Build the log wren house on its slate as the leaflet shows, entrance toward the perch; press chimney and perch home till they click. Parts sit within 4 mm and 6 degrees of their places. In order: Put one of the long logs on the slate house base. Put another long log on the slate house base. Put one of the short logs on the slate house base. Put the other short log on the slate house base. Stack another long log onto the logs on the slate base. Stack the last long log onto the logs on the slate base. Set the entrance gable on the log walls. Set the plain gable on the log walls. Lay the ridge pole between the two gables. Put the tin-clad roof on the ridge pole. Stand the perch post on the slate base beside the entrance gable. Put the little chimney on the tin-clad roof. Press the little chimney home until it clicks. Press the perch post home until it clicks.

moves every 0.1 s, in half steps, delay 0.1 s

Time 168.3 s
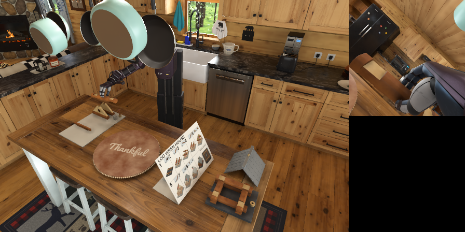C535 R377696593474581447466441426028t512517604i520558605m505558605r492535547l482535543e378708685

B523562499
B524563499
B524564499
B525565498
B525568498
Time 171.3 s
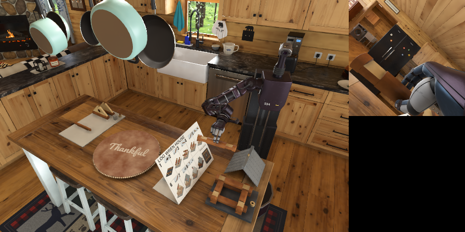C535 R558696470472581448464441427028t513517604i520558605m505558605r491536547l482535543e561707565

B515540499
B514536499
B513533499
Rt500512497 B511530499
B510527500
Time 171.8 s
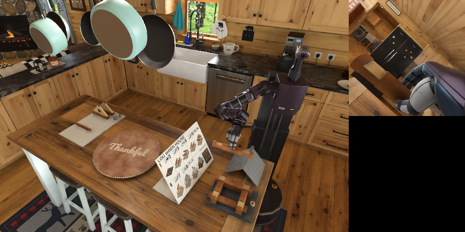C535 R575696458472581449464441428028t512517604i520558605m505558605r491536547l482535543e577707554

B509524500
B508520499
B506516499
B504512500
B503509500
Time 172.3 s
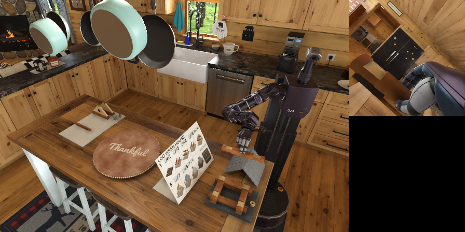C535 R585696451472581449464441428028t512517604i520558605m505559605r491536547l482535543e586707547

hold
B501501500
hold
hold
hold
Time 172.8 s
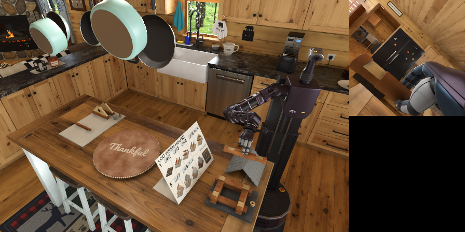C535 R586696451472581449464441428028t512517604i520558605m505559605r491536547l482535543e587707547

hold
R491520491503500499500
R482542483504500497500
R473568472506502496500
R471586464509502495500
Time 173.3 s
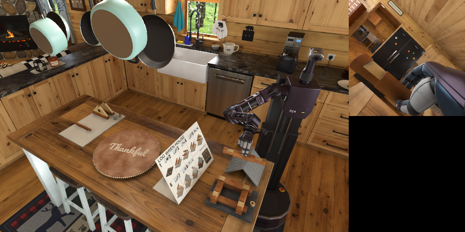C535 R584701449473582450463443427028t512517604i520558605m505559605r491536547l482535543e589710546

R470598461512502494500
R468600460510502494500
R468600460510502494500
R466600460512502494500
R467598458512502494500
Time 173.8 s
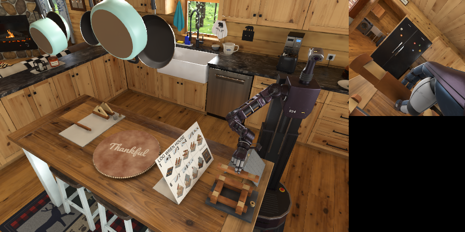C535 R577725440476588458459452423028t512518604i520558605m505559605r491536547l482535543e594716540

R467600458509504495500
R469598459509502495500
R468598460510502494500
R472580465509502495500
R478558472505502498500
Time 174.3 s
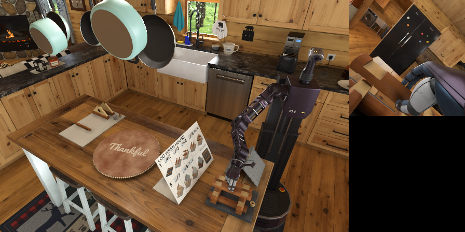C535 R570748431480592466455461420028t512518604i520558605m505559605r491536547l482535543e602718528

R486532482t501512498m500494498
hold
hold
hold
hold
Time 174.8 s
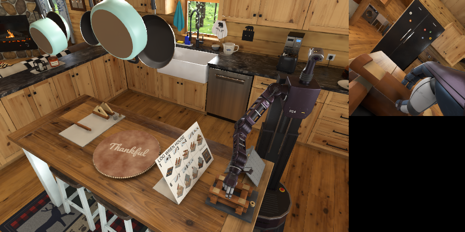C535 R569753429479592468454462420028t512518604i520558605m505559605r491536547l482535543e603718525

R494516495504500497500
R492526494
R492532494504500497500
R494528493
R494520493
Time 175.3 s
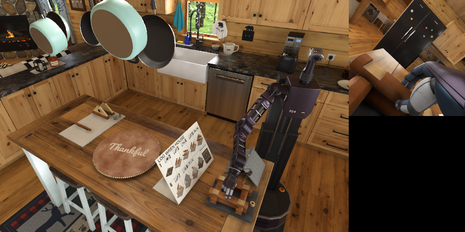C535 R569757429481593470454464419028t512517604i520558605m505558605r491536547l482535543e605718523

R494512495
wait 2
Rt501509498i499496499m500495498
Rt500503500i500498500m500498500
Rt500499500i500501500m500501500
Rt500497500i500503500m500503500
Rt500495500i500505500m500505500
Rt500494500i500507500m500506500r500499503l500500501
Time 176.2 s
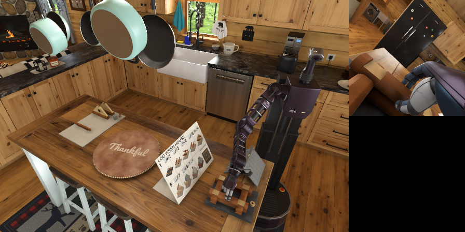C535 R569758430481593470454464419033t512516604i520561605m505561605r491536547l482535543e605718523

Rt501497500i500505500l500498505
Ri500502500m500502500r500498506
R494504493r500500504l500499502
R494494493t500501500r500500503l501500501
R494478495l501500501
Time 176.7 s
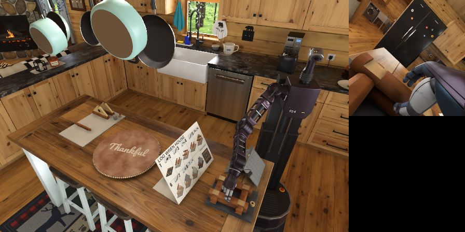C535 R569758429481593470454464419042t513512604i520566605m505566605r491534553l481533547e605718523

R499458502501498503500r500500502l501499502e470494536
R507444512500494504500l500500501e463494551
R527450533501486512500l500500501
R541466548502480519500r500499501l500500501
R553478561504474524500
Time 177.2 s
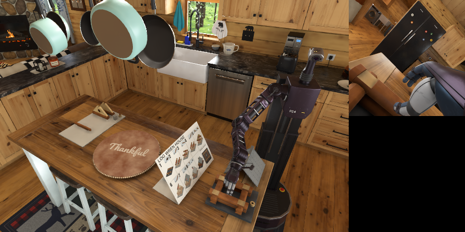C535 R573746434477592469461462416041t512513604i520566605m505566605r491534555l482533549e597717535

R557482567504472524500
R559484568504472524500
R557486567504472524500
R557486567504472524500
R555486566504474524500
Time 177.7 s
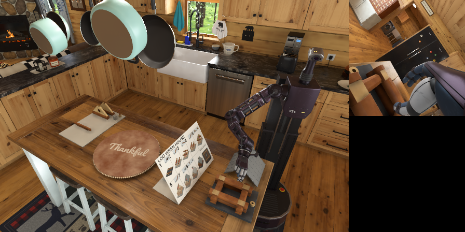C535 R587740451464587465490459409041t512513604i520566605m505566605r491534555l482532550e590715554

R546488553504478520500
R529494536503484512500
R512500517502492505500
hold
R497504496
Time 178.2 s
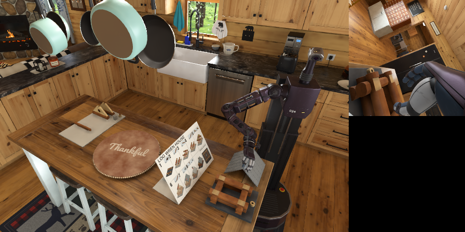C535 R596737462459582461508460409041t512513604i520566605m505566605r491534555l482532550e587711562

hold
hold
B498498499
B492493497
B483487494
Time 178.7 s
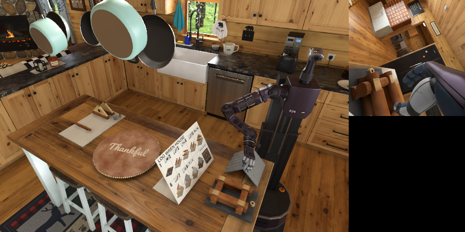C535 R596737462459582461508461408041t512513604i520566605m505566605r491534555l482532550e587711564

B474480491
B467473487
B460467485
B455463483
B451460482
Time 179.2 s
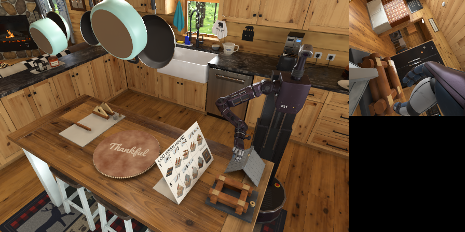C535 R582737489457582463503460408041t512513604i520566605m505566605r491534555l482532550e577712591

B448459481
B448459480
B448459480
B450460481
R494504499 B454463483
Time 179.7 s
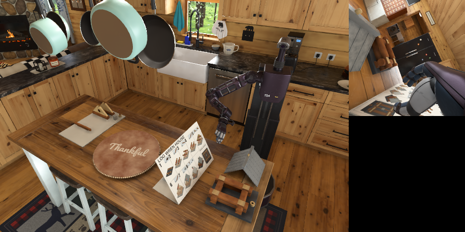C535 R564737528455583466497461408041t512513604i520566605m505566605r491534555l482532550e566713630

B461469485
B467473488
B476480491
B484487494
B492494497
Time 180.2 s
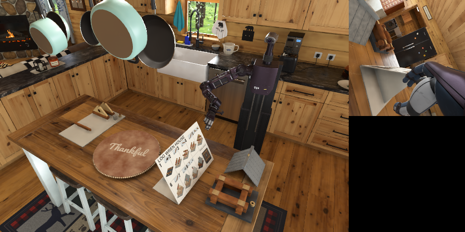C535 R552737556453582468493460408041t512513604i520566605m505566605r491534555l482532550e561713653

B499497498
R497506492 B503494498
B504489496
B506484495
B507479493
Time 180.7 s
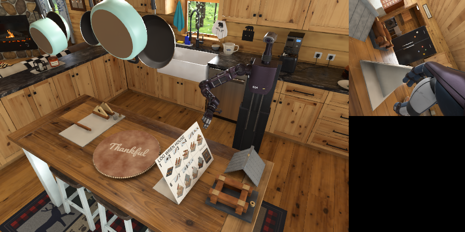C535 R548737559453583469492461408041t512513604i520566605m505566605r491534555l482532550e556713656

B509475491
B511470489
B512465487
R496504494 B513461486
B515458485
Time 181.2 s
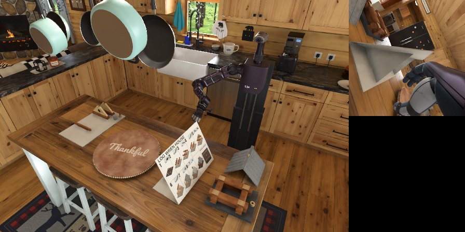C535 R528737565452583471488461409041t512513604i520566605m505566605r491534555l482532550e539713663

B516454483
B517450482
B518448482
B519445480
B520443479
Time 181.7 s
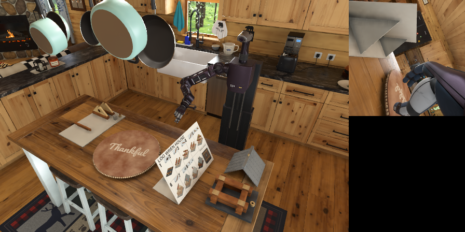C535 R495737578450583474482461410041t512513604i520566605m505566605r491534555l482532550e512713675

B521441478
B521439478
B521438478
B521438478
B521437478
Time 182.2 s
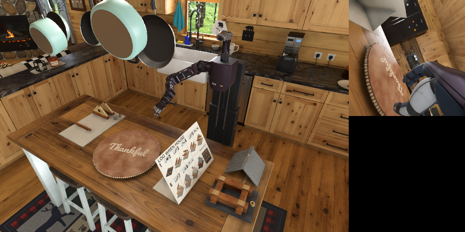C535 R456737597448583478475461412041t512513604i520566605m505566605r491534555l482532550e480713692

B521438478
B521437477
B521440478
B520441479
B520443479
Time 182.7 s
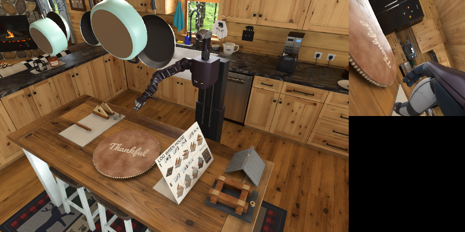C535 R417737619446583482468461414041t512513604i520566605m505566605r491534555l482532550e450713712

B519444479
B519446481
B518449482
B518452482
B516457482
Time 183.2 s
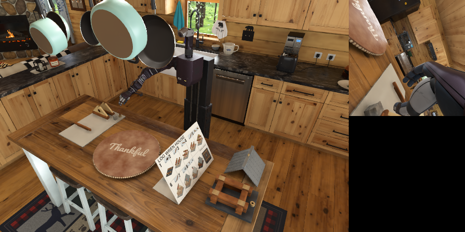C535 R384738642446583486461461416041t512513604i520566605m505566605r491534555l482532550e426713731

B515461484
B513466487
B511469489
B509473491
B507477493
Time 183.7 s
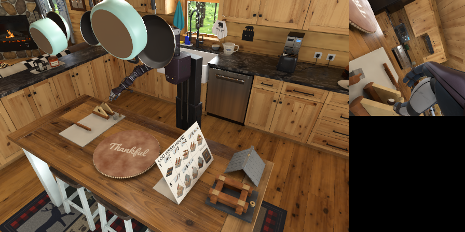C535 R365737657445583489457461419041t512513604i520566605m505566605r491534555l482532550e411713744

B505482495
B504487496
B502492497
hold
R500502496
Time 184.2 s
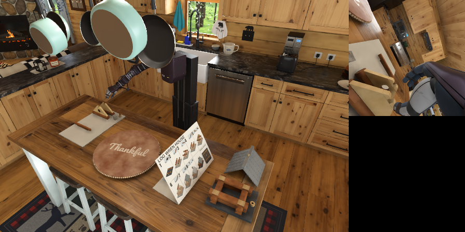C535 R358737664444583490456461419041t512513604i520566605m505566605r491534555l482532550e406713749

hold
hold
hold
R472510480503500493500t500505500i500495500m500495500
R445518461507500486500
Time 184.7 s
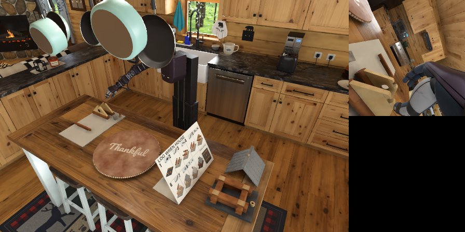C535 R358737664445583490456461419040t512513604i520566605m505566605r491534555l482532550e406713747

R421526443511500481500i500495500m500495500
R412530434513500477500t500504500i500495500m500495500
R419526437511500476500t500504500
R432520448509500482500t500501500i500499500m500499500
R460514468505500489500t500506499i500496499m500497499r500500499l501501499
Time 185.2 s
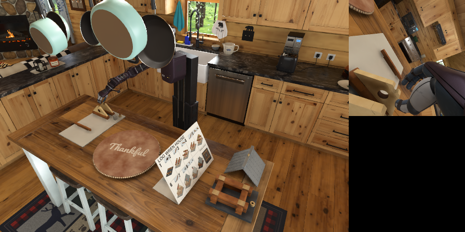C535 R340743651461592498450477416026t513520604i520558605m505558605r491534555l482532550e397712725

Rt500501500i500499500m500498500r501500500l501500500
Rt500505499i500497499m500496499r500500499l500500499
Rt500499500i500502500m500501500r500500501l500500501
hold
Rt500498501
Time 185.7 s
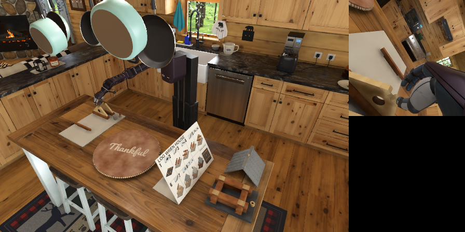C535 R337744648463593500450480416021t513523604i520557605m505556605r492534555l482533550e396711723

hold
R501502494
R503502493
hold
hold
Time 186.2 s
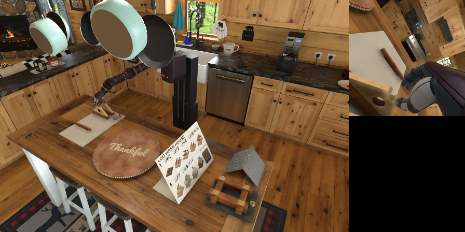C535 R337743648463593499450480416024t513521605i520558605m505558605r492534556l482533550e396712722

hold
R497518496
R497532496
R499542497
R499542497
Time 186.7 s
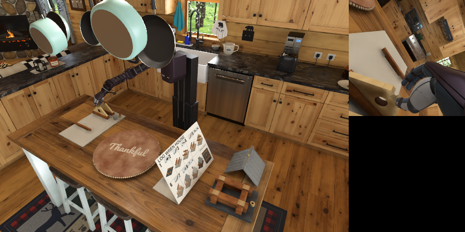C535 R337747648463593500450480416024t513521605i520558605m505558605r492534556l482533550e397713722

R499540497
R499534497
R500522496
hold
hold
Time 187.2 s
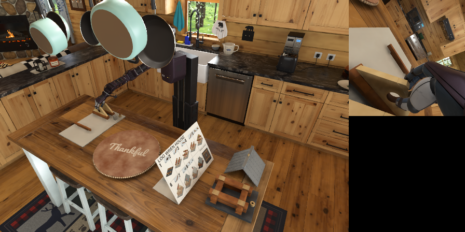C535 R337754648463593499450480416024t513521605i520558605m505558605r492534556l482533550e399716721

hold
hold
hold
R498502499
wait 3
Rt500506500i500496500m500496500
hold
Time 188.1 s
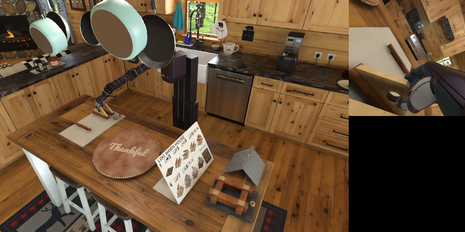C535 R337754648463593499450480416022t513522605i520557605m505557605r492534556l482533550e399716722

Rt500506500i500496500m500496500
Rt500505500i500496500m500496500
Rt500505500i500496500m500496500
Rt500501500i500496500m500501500
Rt500503499i499500500m500499500
Rt501508497i499498499m500497498r500500499l500500499
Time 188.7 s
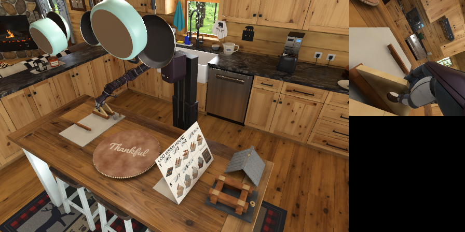C535 R337754648463593499450480416012t513528605i520552605m505553605r492534556l482533550e399716722

Rt501513496i499496499m500494498r500500497l501500498
Rt501513496i499494498m500493498
R498502495t501512496l501500498
R498490495r500500498l501500498
R497474496m499494497r500500498
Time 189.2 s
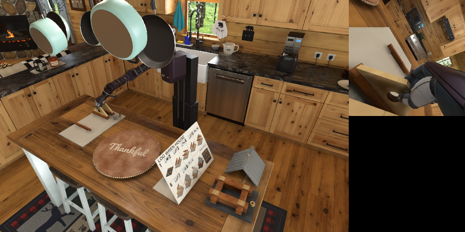C535 R337754648463593500450480416010t513530604i519552605m506552606r492534553l483533548e398715721

R496448503500498500500r500500498l500500498
R494426508500496500500
R485410522500494500500m500495498r500500498l500500498
R479408534500490500500
R472408544500488500500
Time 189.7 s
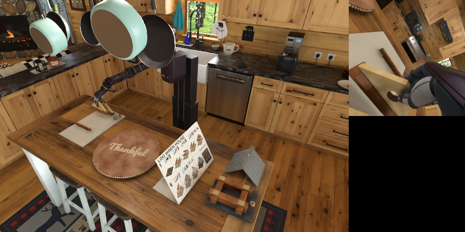C535 R335737652463593498452479414010t513530605i519552605m505552605r492533550l482533545e394707727

R472410546500486500500t500512496r500501498l500501499
R472410546501486498500
R472410546501488498500
R471408548500488500500
R471412548500486500500r500501499l500501499
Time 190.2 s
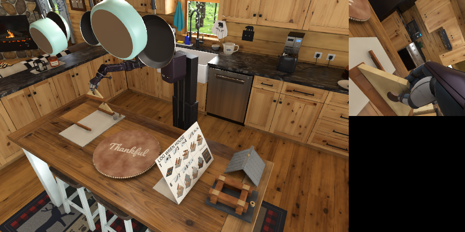C535 R328713664464593494463480410010t513530605i519552605m505552605r492534548l482534544e391694734

R471410548500486500500
R471408548500486500500
R473410547500488500500
R475414544501488498500r499501499e496442509
R479430534501490498500e498442510
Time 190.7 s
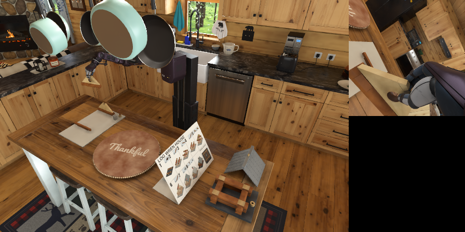C535 R321690677464593489474479406010t513530605i519552605m505552605r492535547l482535543e389682734

R484450524500494500500e499450515
R490476511502496501500e504474515
R496492503
hold
hold
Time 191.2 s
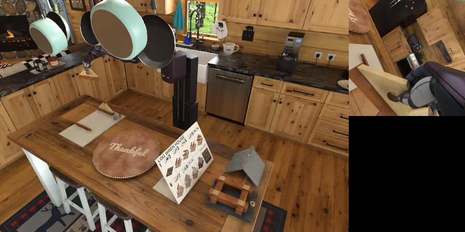C535 R318681682465593488478480405010t513530605i519552605m505552605r491536547l482535543e388675733

hold
B500505506
B499513518
B497522531
B496531542
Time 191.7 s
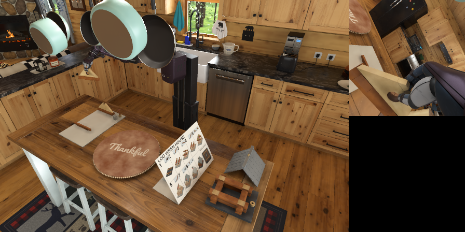C535 R321681675466593487481479404010t513530605i519552605m505552605r491536547l482535543e390676724

B494539553
B493546562
B493550569
B493553573
B493556576
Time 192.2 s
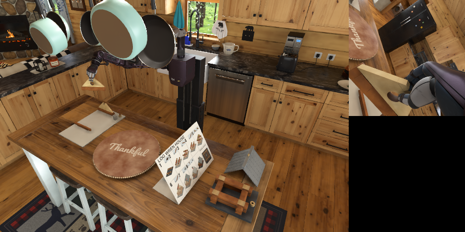C535 R352680621468593480503480402010t513530605i519552605m505552605r491536547l482535543e406675681

B492556577
B492554576
R484504501498502499500 B493552574
R484500506 B494549569
R484500506 B496542560
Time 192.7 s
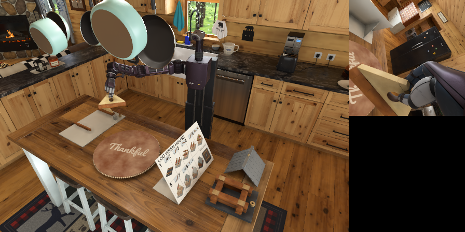C535 R402681563475593473529480406010t513530605i519552605m505552605r491536547l482535543e438675638

R481500508 B497534550
B497526538
B497519528
B499510514
B502505508
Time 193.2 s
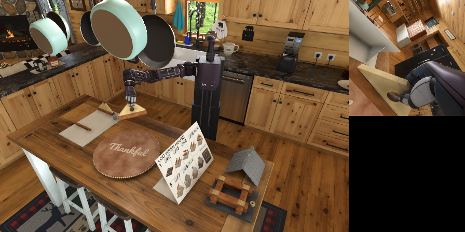C535 R434681540480593469543480412010t513530605i519552605m505552605r491536547l482535543e456675621

B508506513
B516511525
R498502486 B524517537
B530524548
Rt499511496i500495498 B534530557
